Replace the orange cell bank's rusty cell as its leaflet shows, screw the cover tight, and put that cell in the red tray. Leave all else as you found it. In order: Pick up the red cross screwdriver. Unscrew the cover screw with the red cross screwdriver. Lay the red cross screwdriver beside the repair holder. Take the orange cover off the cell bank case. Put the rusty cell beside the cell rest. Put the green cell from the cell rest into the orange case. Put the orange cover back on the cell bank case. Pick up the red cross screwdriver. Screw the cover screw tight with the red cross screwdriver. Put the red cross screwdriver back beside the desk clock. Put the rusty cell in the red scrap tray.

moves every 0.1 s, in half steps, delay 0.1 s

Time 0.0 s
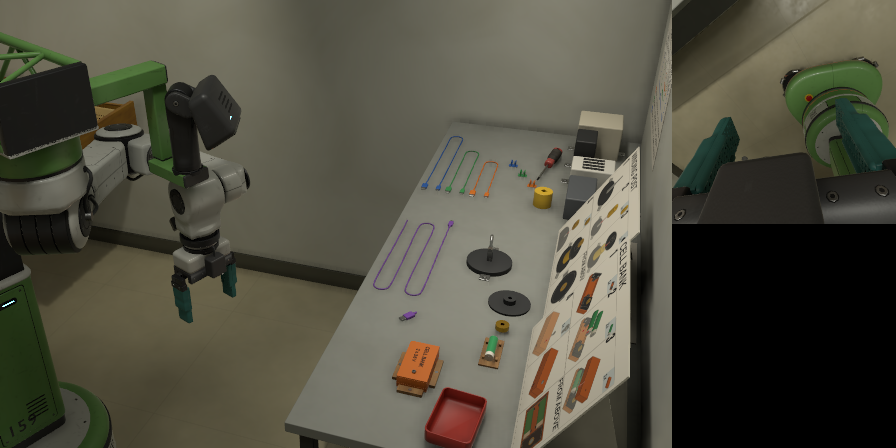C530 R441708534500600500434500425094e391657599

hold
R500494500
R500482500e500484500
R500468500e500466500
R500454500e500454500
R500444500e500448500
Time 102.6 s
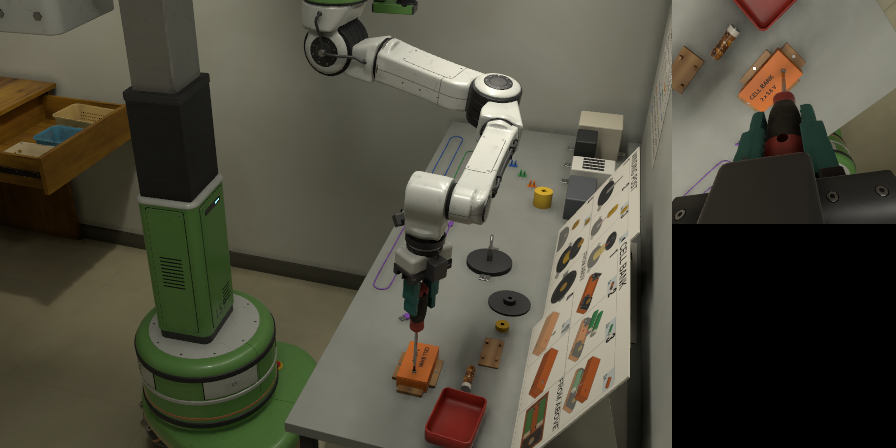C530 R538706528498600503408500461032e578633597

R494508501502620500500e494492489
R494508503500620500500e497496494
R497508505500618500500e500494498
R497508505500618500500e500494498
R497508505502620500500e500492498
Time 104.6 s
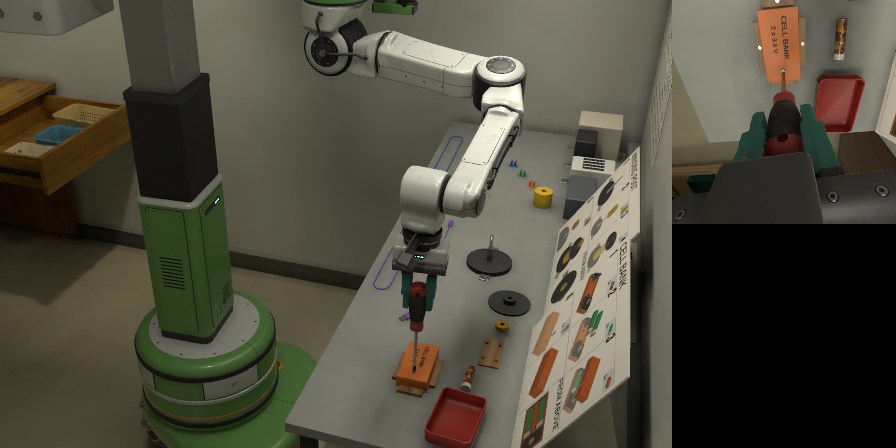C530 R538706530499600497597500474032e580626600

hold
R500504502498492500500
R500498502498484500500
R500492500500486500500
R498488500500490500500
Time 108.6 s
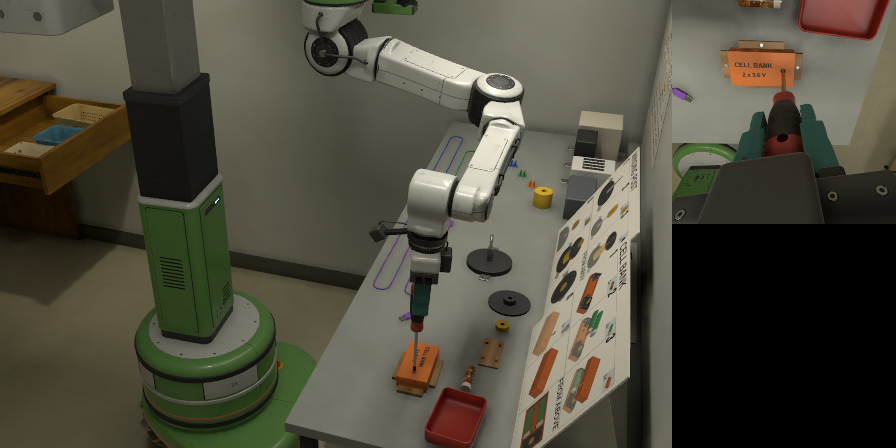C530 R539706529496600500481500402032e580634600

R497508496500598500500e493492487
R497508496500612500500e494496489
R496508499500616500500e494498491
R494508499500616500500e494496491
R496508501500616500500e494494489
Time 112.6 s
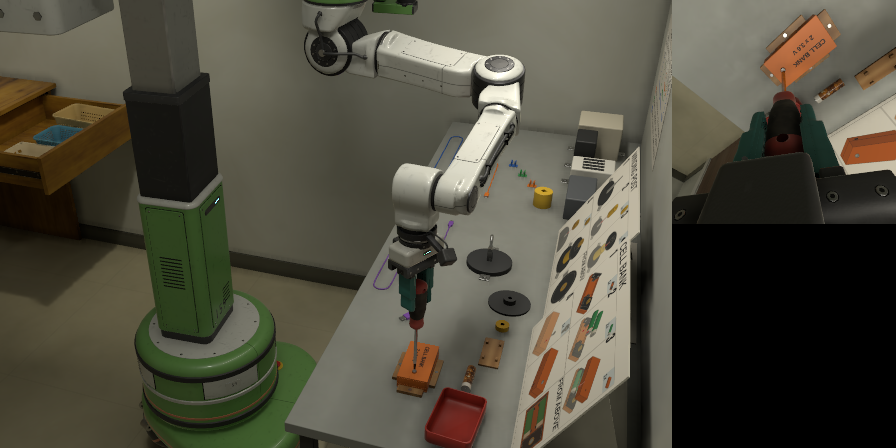C530 R537705530503600498561500579032e579624598

R497500496500388500500e491502487
R497500496500388500500
R501498496500388500500e495506493
R501498496500388500500
R502500498500388500500e495508493
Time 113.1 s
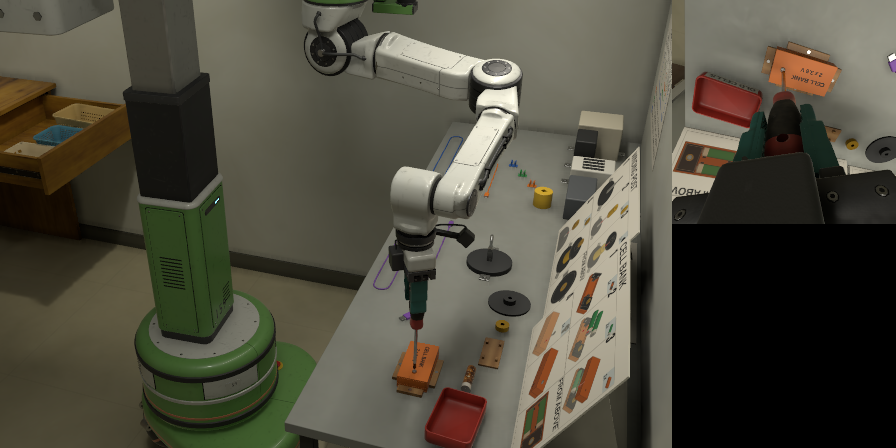C530 R537704529504600502466500594032e578626595

R502500498500388500500
R502498498500388500500e497504496
R502498498500388500500
R504500499500390500500e503506506
R504500499500388500500
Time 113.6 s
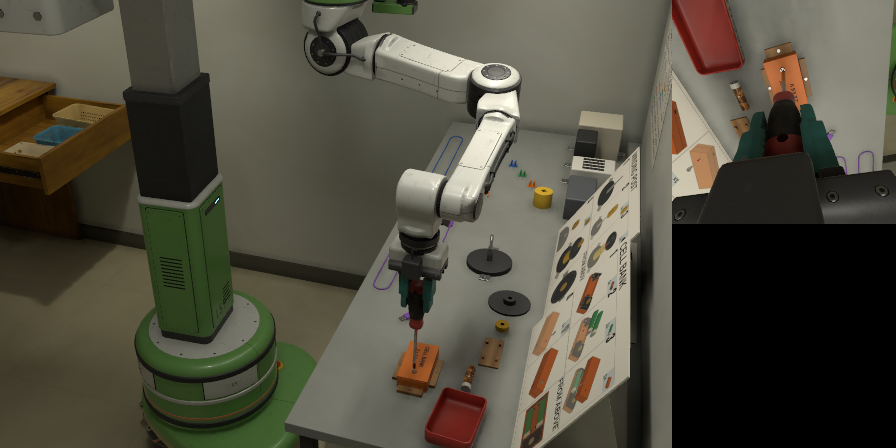C530 R537705528501600504402500522032e577628596

R504498501500388500500e503508506
R504498501500388500500
R504500501500388500500e506502509
R502500502500388502500
R501498504500388500500
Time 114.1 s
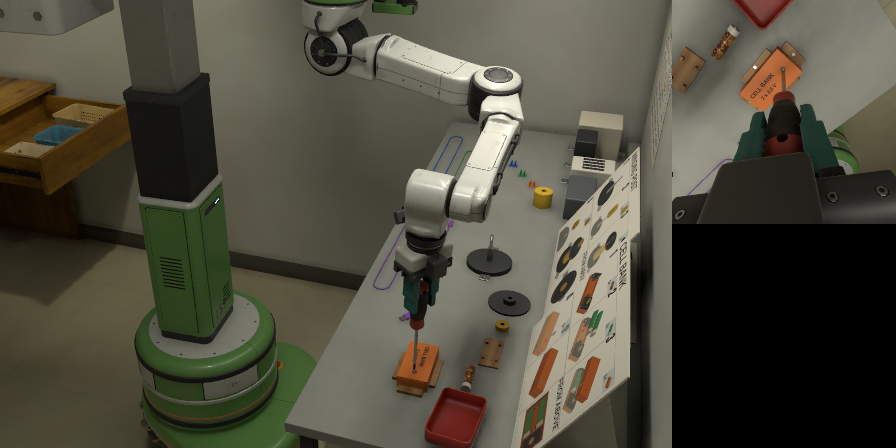C530 R538705528497600503430500429032e579630598

R501500504500392500500e509508517
R503498504500414500500
R502498502500440500500
R498498500500468500500
R498500500500488500500
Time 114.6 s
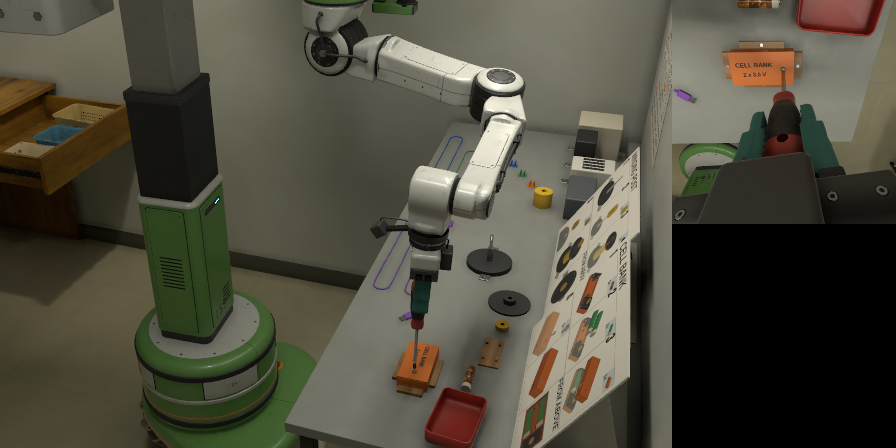C530 R539705529496600500489500401032e580632600

hold
hold
hold
R500508500e500498500
R500516500500502500500e497504496
R500514500500520500500e497502496
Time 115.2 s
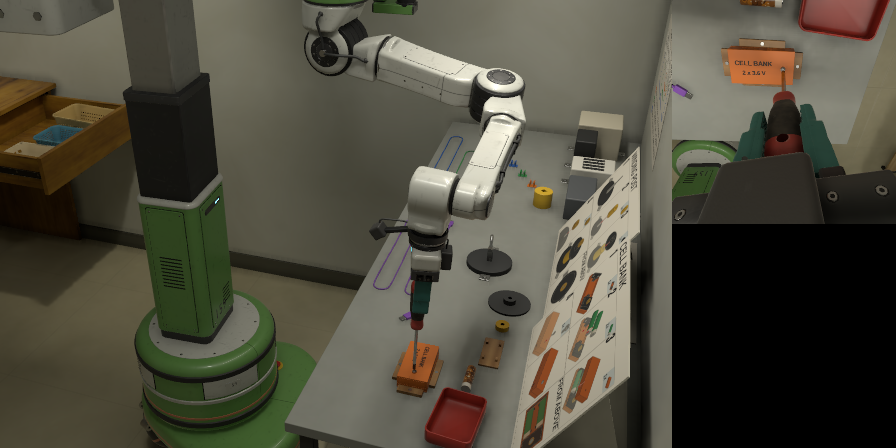C530 R539706529496600500490500400032e580632600

R500508500500542500500
R500508498500574500500
R497508496500600500500e494500491
R497508496500612500500e494494489
R496508499500616500500e494492489
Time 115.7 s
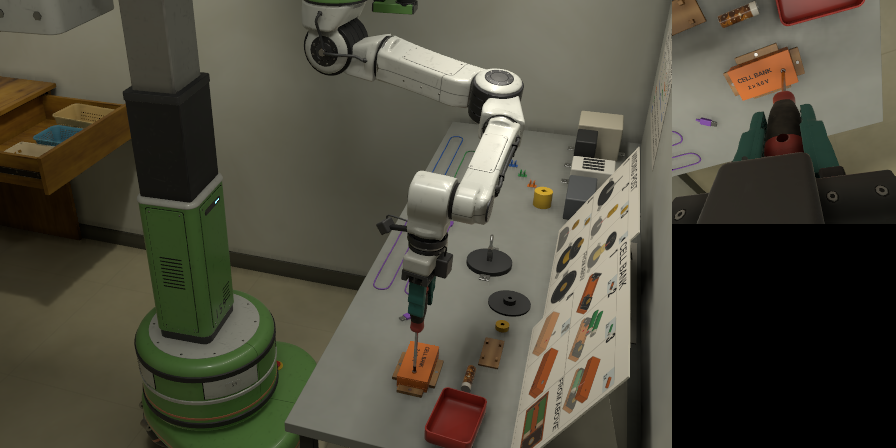C530 R539706528497600503437500422032e578631598

R496508499500616500500e494496491
R496508501500616500500e494498491
R496508501500616500500e494498491
R496508501500616500500e497498496
R496508503500616500500e497494494
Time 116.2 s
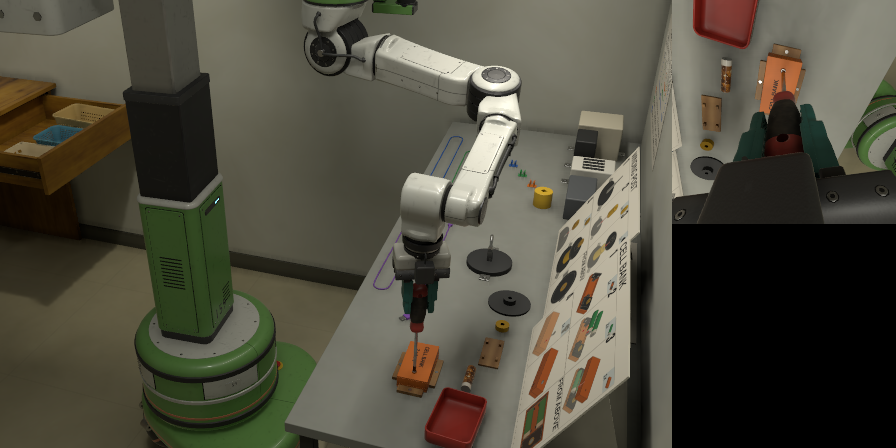C530 R537706528501600504401500514032e577629595

R496508503500616500500e500492498
R497508505500616500500e500492498
R497508505500614500500e503496504
R499508504500614500500e503498504
R499508504500616500500e505496507
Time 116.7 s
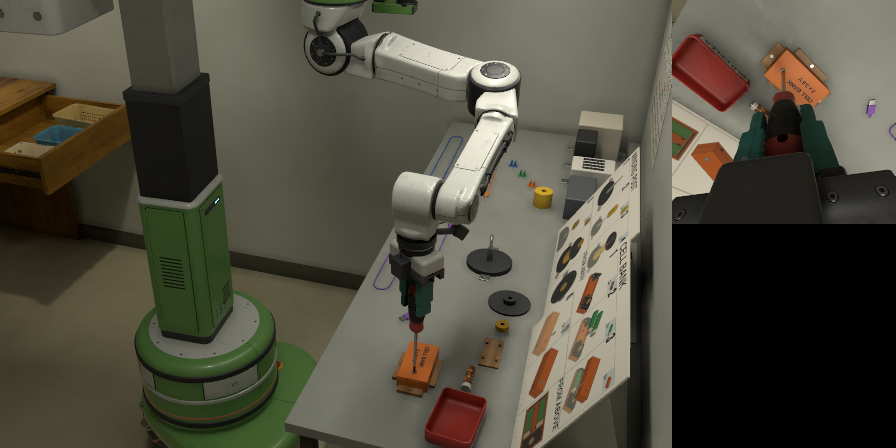C530 R537706529504600502460500592032e577626595

R501508506500616500500e505496507
R501508506500616500500e509502513
R503508506500616500500e509500513
R503508504500616500500e509498513
R505508503500616500500e506502509
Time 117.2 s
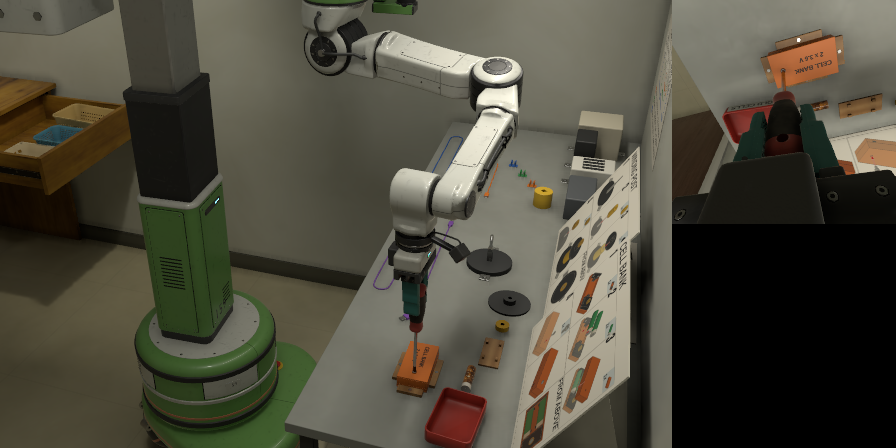C530 R537706530503600498558500581032e579624597

R505508503500616500500e506502509
R505508503500616500500e506502509
R504508501500610500500e506502509
R504508501500590500500e503504506
R502508502500564500500
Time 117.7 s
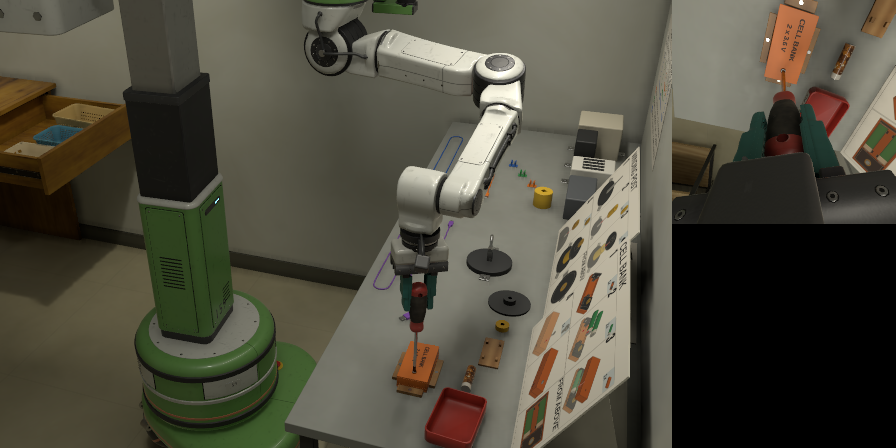C530 R538706530500600496600500495032e580624599

R502508502500534500500
R500508500500514500500
hold
hold
R500504502498490500500
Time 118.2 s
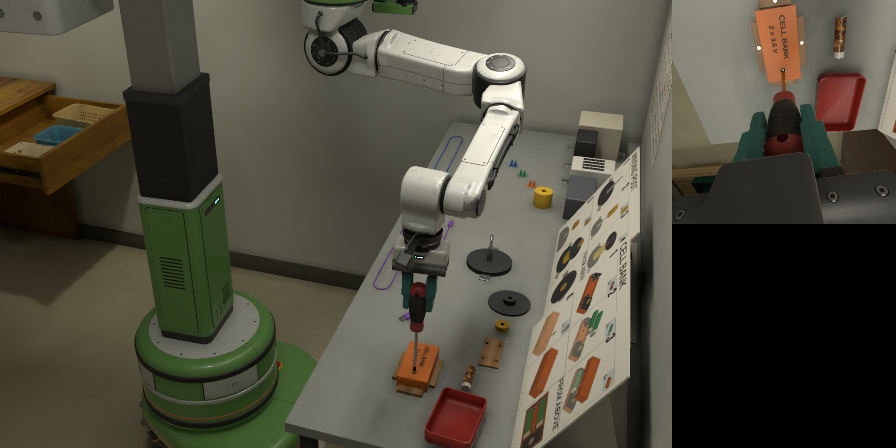C530 R538706530499600496596500474032e580624599

R500498502498482500500
R500492500500486500500
R498488500500492500500
R498490500500480500500
R498496500500458500500e497492494
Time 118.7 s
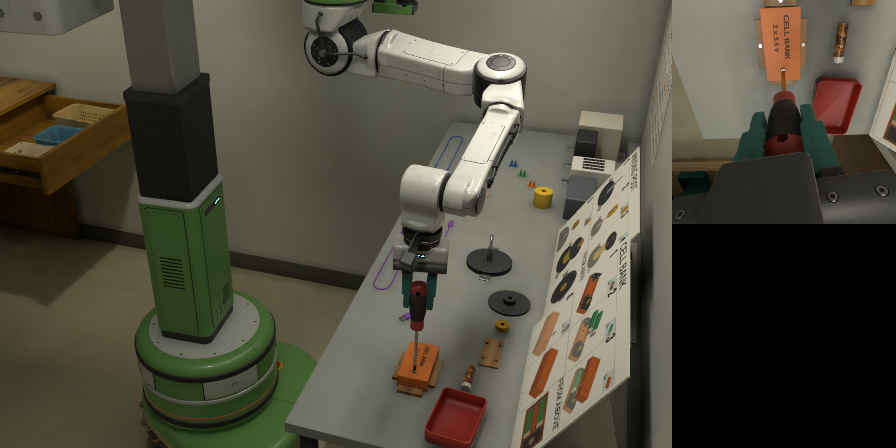C530 R538705530499600496599500484032e581624600

R498498498500428500500
R496498499500402500500
R496498499500390500500e494498491
R498500498500388500500
R498500498500388500500e491500487
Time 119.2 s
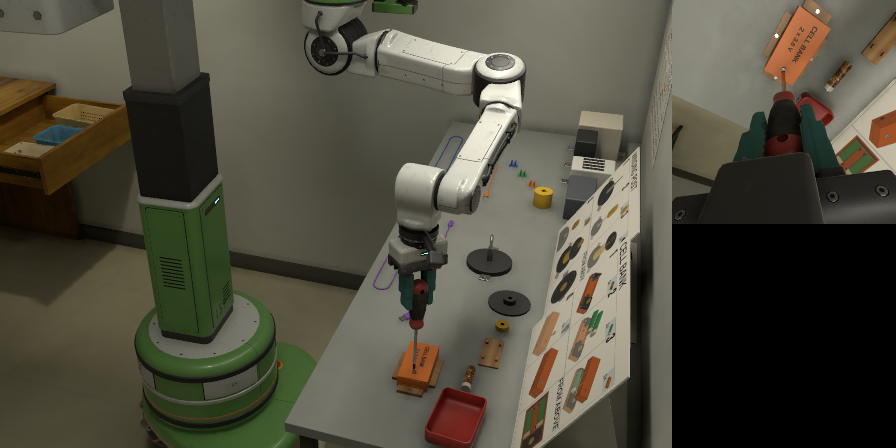C530 R537705530502600497582500557032e579623598

R498500498500388500500
R497498496500388500500e491502487
R497500496500388500500
R499498496500388500500e491504487
R501498496500388500500
